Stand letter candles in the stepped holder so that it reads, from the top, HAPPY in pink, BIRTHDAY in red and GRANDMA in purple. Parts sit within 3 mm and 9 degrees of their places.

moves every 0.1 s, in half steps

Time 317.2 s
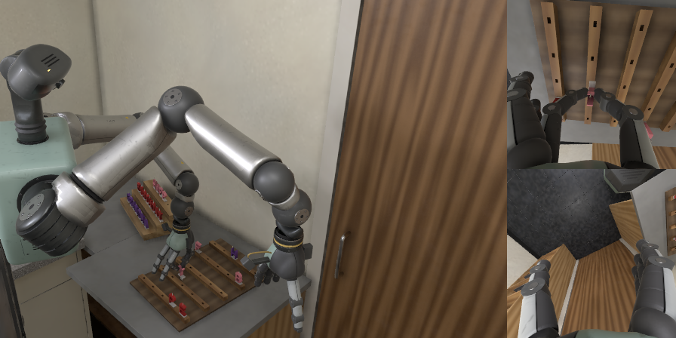C527 R527677447500600500459500591126t500425645i523574647m500574647r477574647e467588490 L453760577496600496572505569005t500511645i523413640m500489646r477412640e412657628

L483482557500504500500r500504502
L479480572500504500500i500506503r500504502e459472535
L474480583500504500500i500505503r500505502
L474480591500506500500
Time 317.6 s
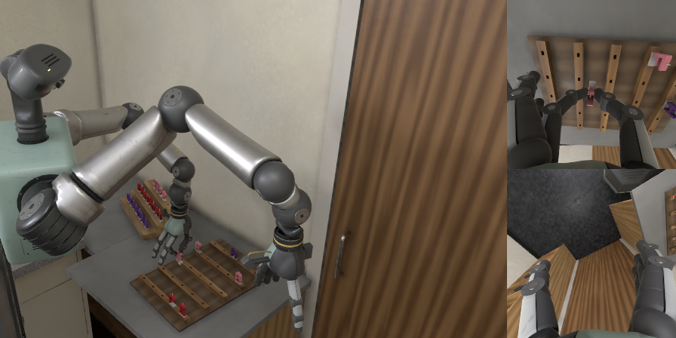C527 R527677447500600500459500591126t500425645i523574647m500574647r477574647e467588490 L449756594496600496575505566005t500511645i523419644m500489646r477417643e402651636

L470480596500506500500i500504502r500505502
L472480595500506500500r500504502
L473482597500506500500
L473482599500506500500
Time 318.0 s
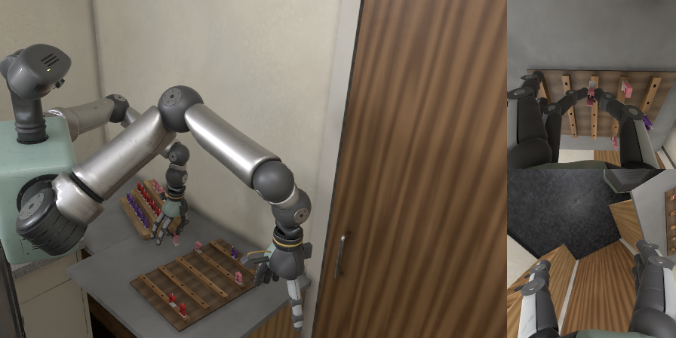C527 R527677447500600500459500591126t500425645i523574647m500574647r477574647e467588490 L443752616496600496578505563005t500511645i523423645m500489646r477422645e388647644

L473480599500506500500e454478517
L472482595500506502500
L473480597500506500500
L471480598500506500500
